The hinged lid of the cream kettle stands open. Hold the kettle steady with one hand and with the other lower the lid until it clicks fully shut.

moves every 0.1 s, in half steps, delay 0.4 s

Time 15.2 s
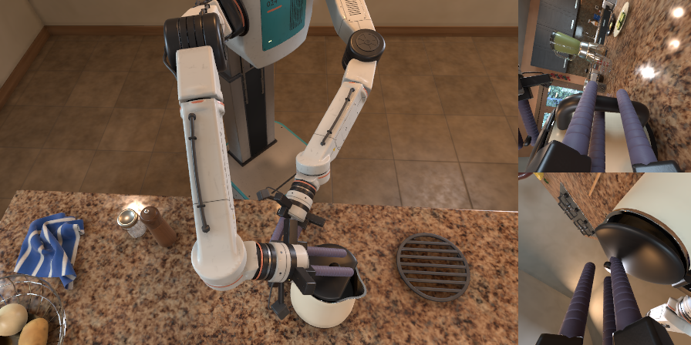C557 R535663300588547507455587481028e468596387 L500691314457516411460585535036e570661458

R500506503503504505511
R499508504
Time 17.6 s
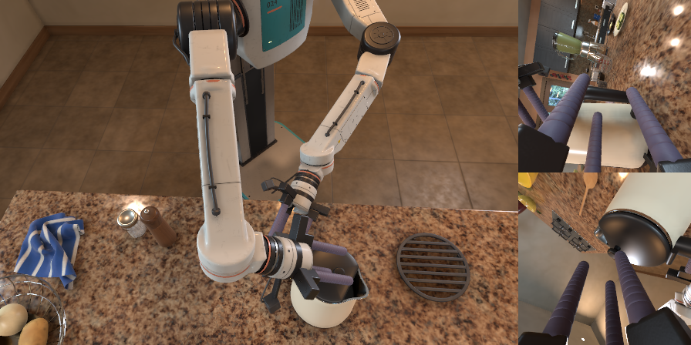C557 R531659298580560504440580497048e472590391 L504689322457516411461586534066e583656460

R448480502 L517470539
R468488504 L512478526
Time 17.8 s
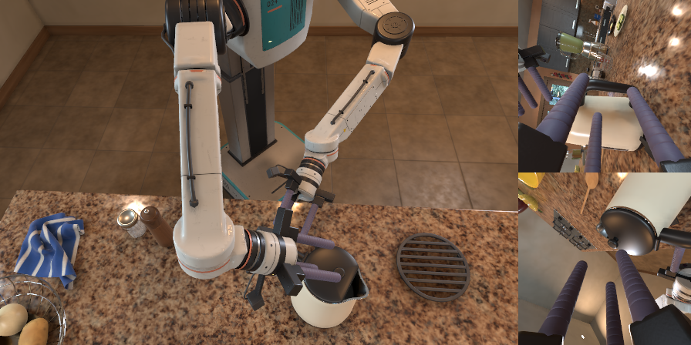C557 R523652298580560505440580496053e467588391 L508686329458516411461586534068e591651463

hold
R500496503500500500503 L502496504
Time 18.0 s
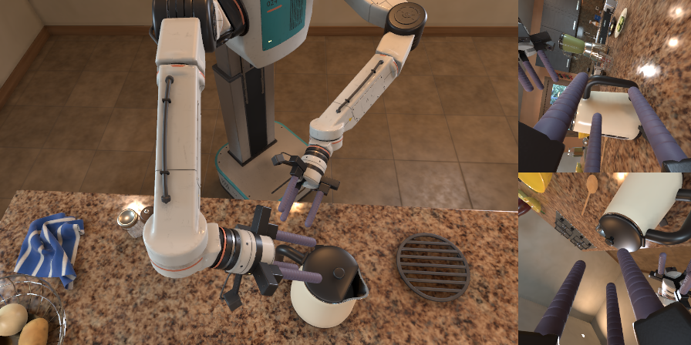C557 R515649297580560504440580497058e462587392 L511682336457516411461586534071e599647466

hold
hold
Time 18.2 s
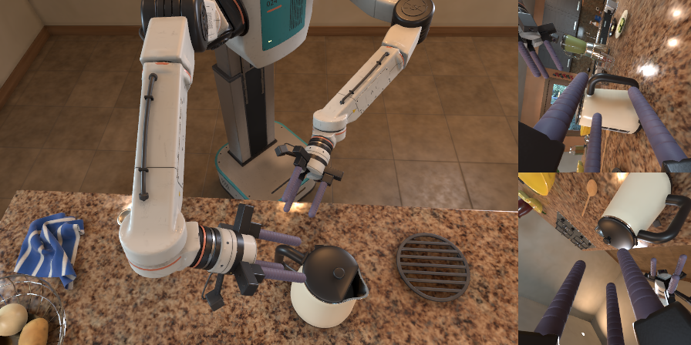C557 R509647297580560504440580497058e459587392 L513679340457516411461586534071e603643469

hold
hold
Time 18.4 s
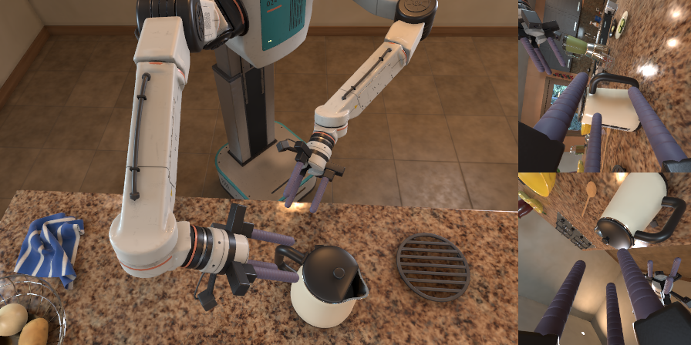C557 R507646297580560504440580497058e458587392 L513678341457516411461586534071e604642470

hold
hold
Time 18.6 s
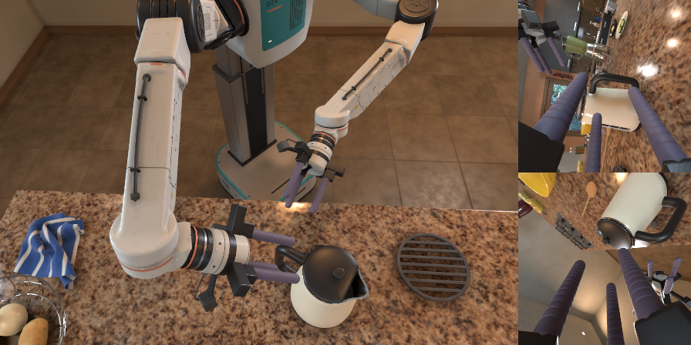C557 R507646297580560504440580497061e458587391 L514679341457516411461586534071e604642470

hold
hold
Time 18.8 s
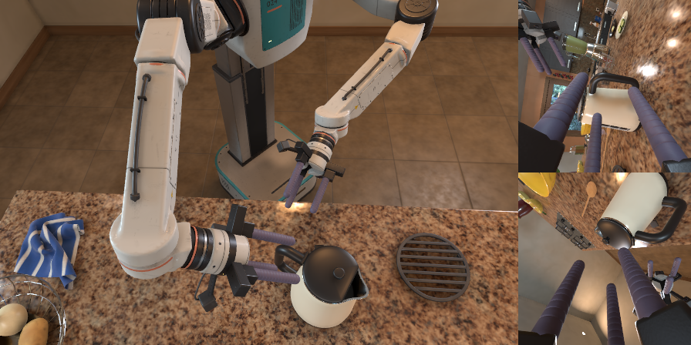C557 R507646297580560504440580497061e458587392 L513678341457516411461586534071e604642470

hold
hold
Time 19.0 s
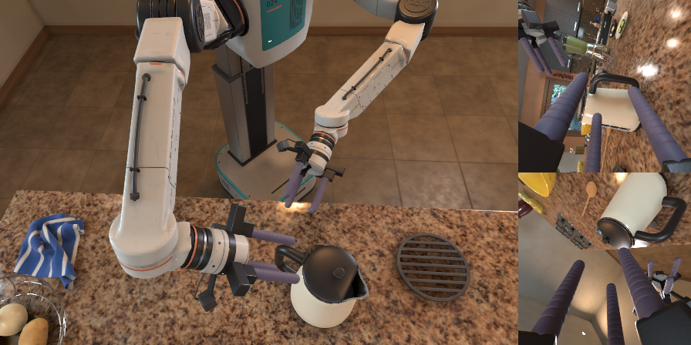C557 R507646297580560504440580497061e457587392 L513678341457516411461586534071e604642470

hold
hold
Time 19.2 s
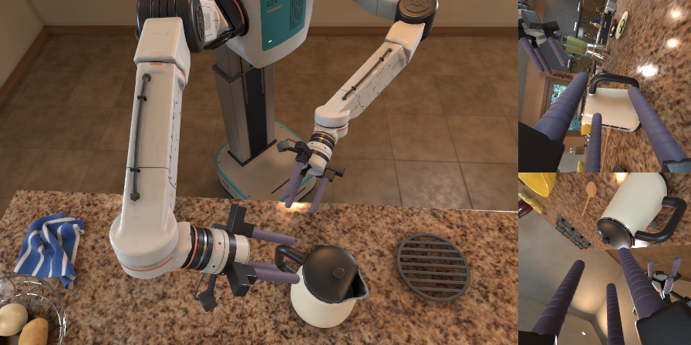C557 R507646297580560504440580497061e458587392 L513678341457516411461586534071e604642470

hold
